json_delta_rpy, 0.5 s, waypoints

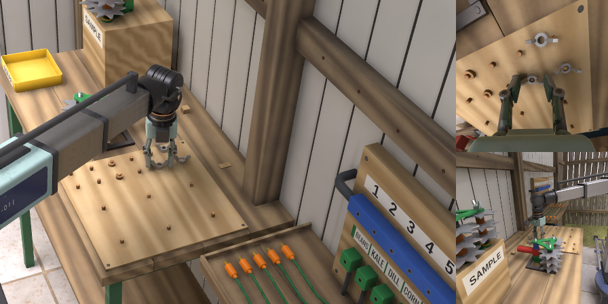R 450 -620 1, 0 0 -100, -34 -94 0, 42. Base. Camera -866 -1 1184, 67 -41 -62, -46 -88 10

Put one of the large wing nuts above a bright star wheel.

{"arm": {"position": {"x": 20.5, "y": 17.4, "z": 55.5}, "rotation": {"roll": 0.0, "pitch": 0.2, "yaw": 15.1}, "grip": 0.31}, "base": {"forward": -0.3, "left": 0.0, "turn_left": 0.0}}
